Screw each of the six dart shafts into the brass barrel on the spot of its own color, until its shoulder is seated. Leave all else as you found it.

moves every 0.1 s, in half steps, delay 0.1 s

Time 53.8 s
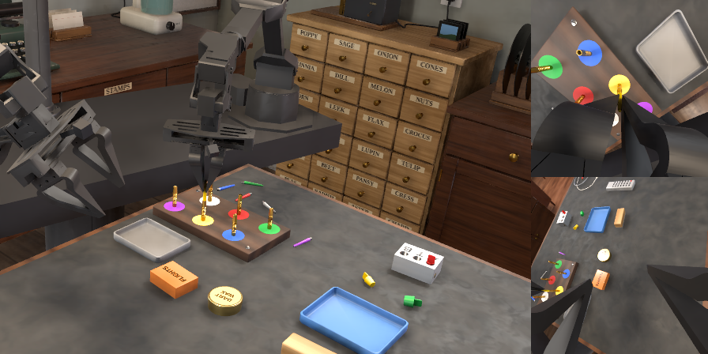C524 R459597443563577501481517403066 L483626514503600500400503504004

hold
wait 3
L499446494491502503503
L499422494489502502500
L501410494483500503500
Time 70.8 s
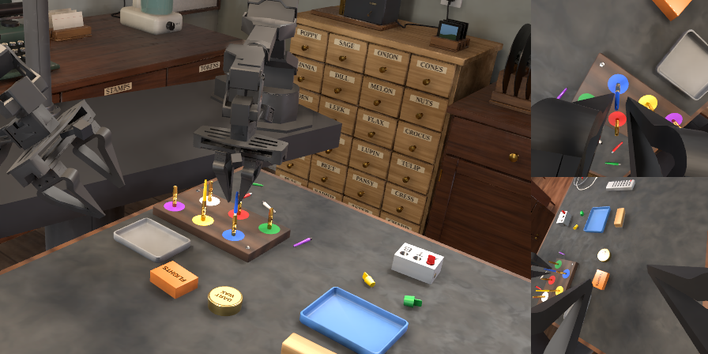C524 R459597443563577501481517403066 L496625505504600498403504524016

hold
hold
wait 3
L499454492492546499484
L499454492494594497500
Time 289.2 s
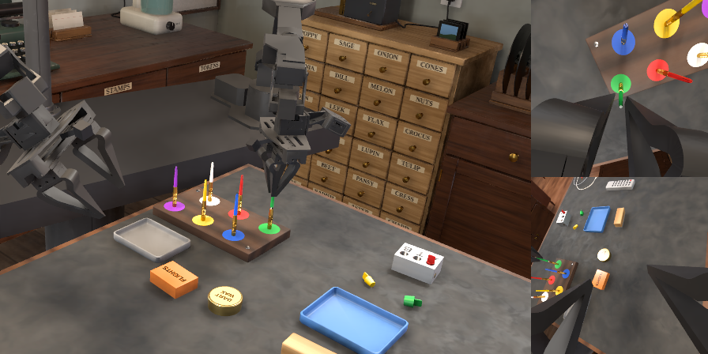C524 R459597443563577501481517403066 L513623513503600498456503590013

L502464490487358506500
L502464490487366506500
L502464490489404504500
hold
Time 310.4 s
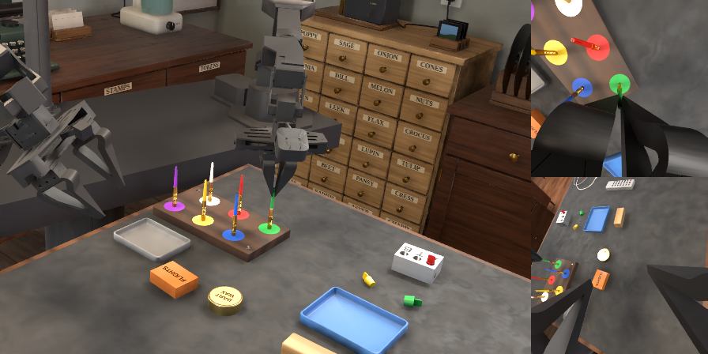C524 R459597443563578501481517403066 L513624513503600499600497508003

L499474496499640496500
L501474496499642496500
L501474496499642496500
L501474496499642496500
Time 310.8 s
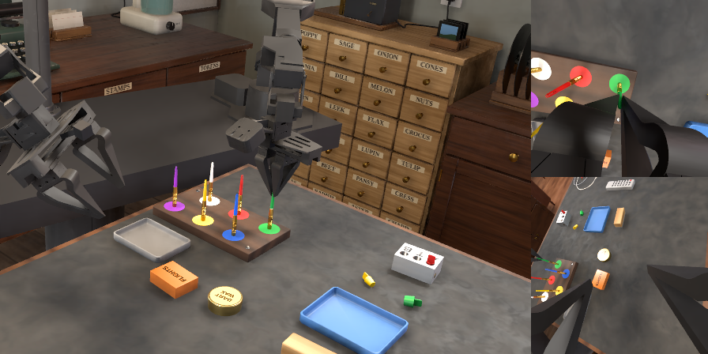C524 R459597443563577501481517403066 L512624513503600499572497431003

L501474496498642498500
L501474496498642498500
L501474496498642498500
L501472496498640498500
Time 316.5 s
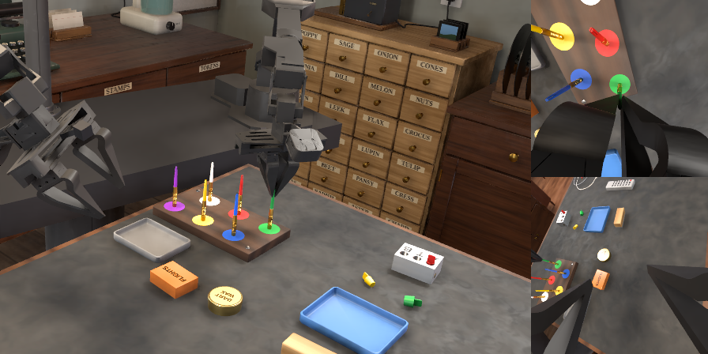C524 R459597443563577501481517403066 L513625513503600499595498532003

L501472496498636498500
L501472496498634498500
L501472496498634498500
L501472496498634498500
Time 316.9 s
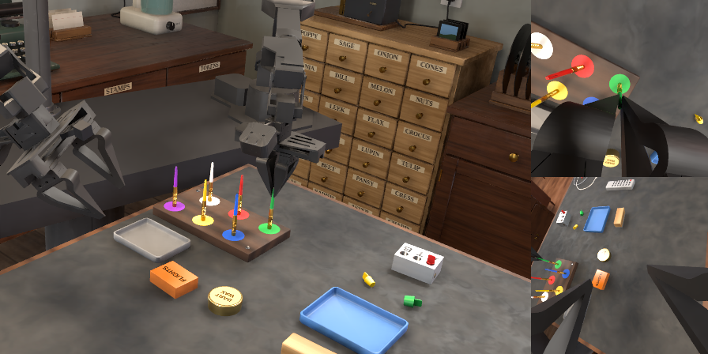C524 R459597443563578501481517403066 L512625513503600499588497453003

L501470496499634496500
L501470496499634496500
L501470496499634496500
L503470494498634498500
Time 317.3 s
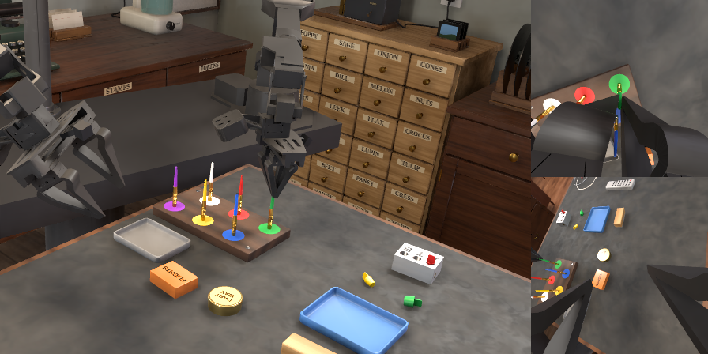C524 R459597443563578501481517403066 L512625513503600499528498404003

L503470494498634498500
L503470494498634498500
L501470492498634498500
L501470492498634498500
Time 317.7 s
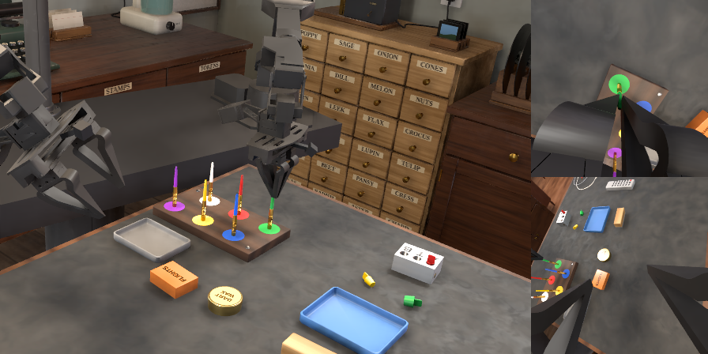C524 R459597443563577501481517403066 L512625513503600499449501414004

L501470492498634498500
L501472492498626498500
L502472490496588497500
L500472490494546499513
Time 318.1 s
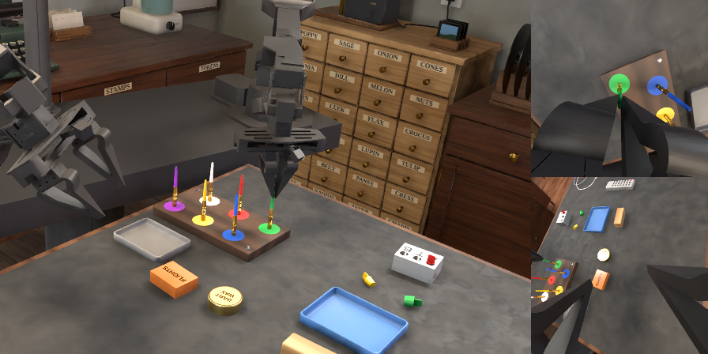C524 R459597443563578501481517403066 L512625513503600500403503474004

L500472490
hold
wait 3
L501448492
L503426494490500500500
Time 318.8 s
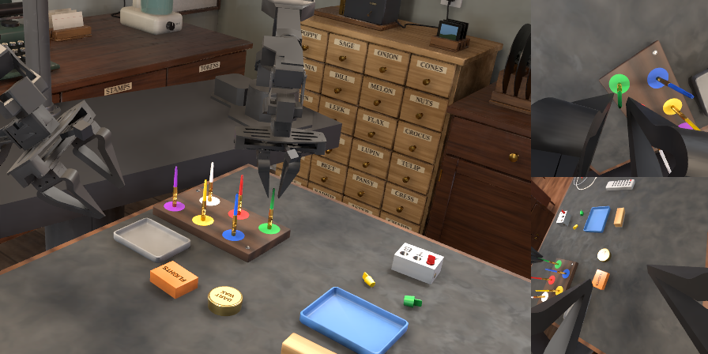C524 R459597443563578501481517403066 L512624513503600500401503486017

L503418496484500499500
L507416495473498502534
L526418500466482511500
L552422506460464524500
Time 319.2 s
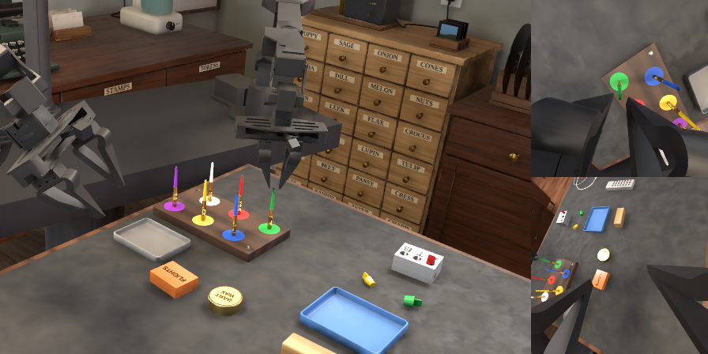C524 R459597443563578501481517403066 L512619513503600497401502486019

L583414512449438538500
L609406516440422545500
L619396517433410548500
L615394517434410544500
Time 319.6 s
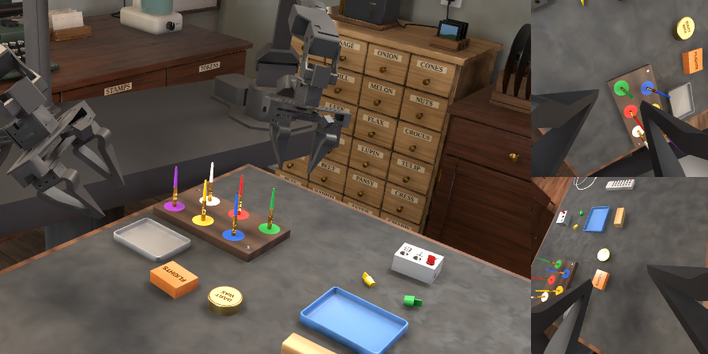C524 R459597443563578501481517403066 L522611515490596474410481462051

L596402518441420537500
L574416516451436526500
L547436512467460517500
hold
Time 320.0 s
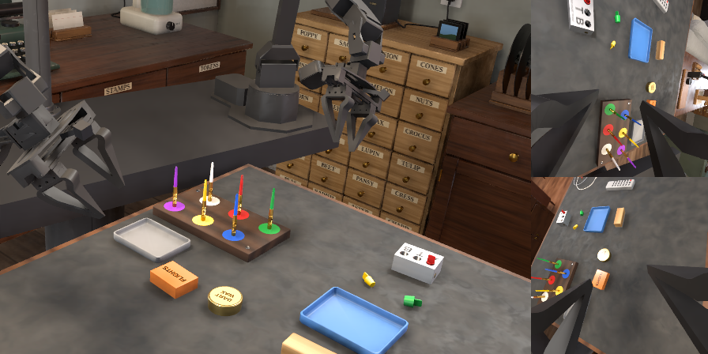C524 R459597443563578501481517403066 L540600518490581442442448437051

L506464501488492502500
hold
hold
hold
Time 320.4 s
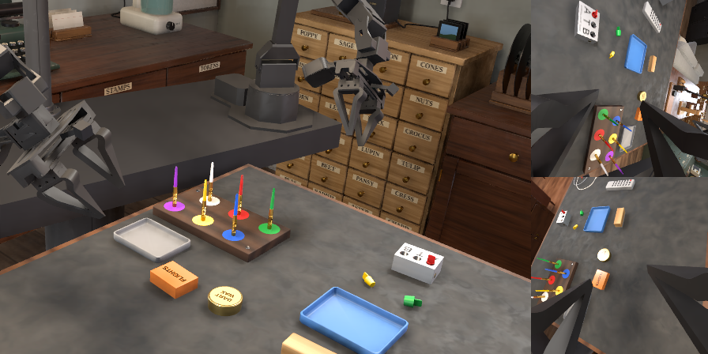C524 R459597443563578501481517403066 L543598519492577437449443436051

hold
hold
hold
hold
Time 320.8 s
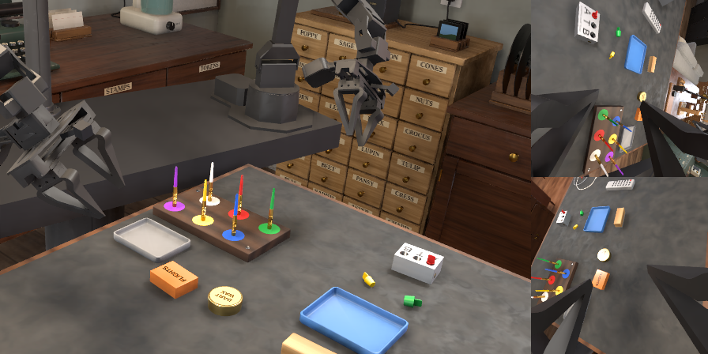C524 R459597443563577501481517403066 L543598519492577437449443436051

hold
hold
hold
hold
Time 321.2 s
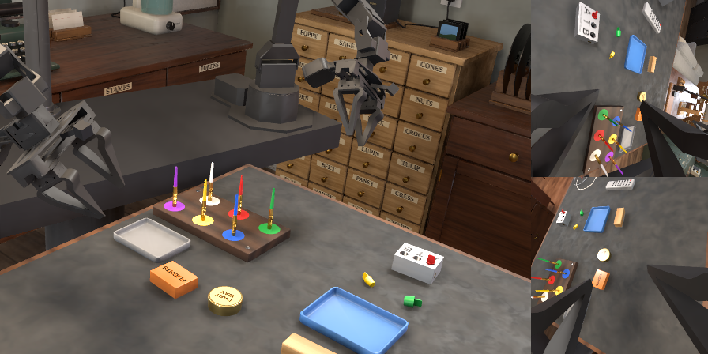C524 R459597443563577501481517403066 L543598519492577437449443436051

done
